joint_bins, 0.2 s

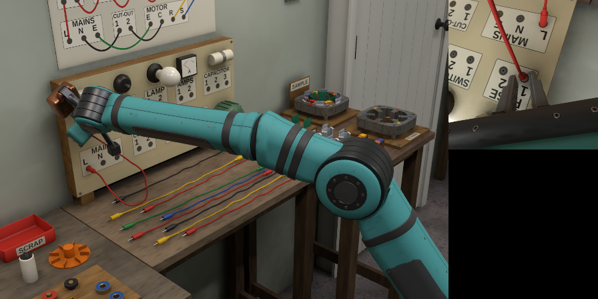R joints 4 30 58 -46 50 21, 1089 -188 214, 62 -59 -52, 34 80 -50, 19. Base. Camera 294 852 723, 34 -84 -41, -93 -37 -3

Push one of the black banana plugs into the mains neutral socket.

128 127 129 128 129 128 44 128 128 128
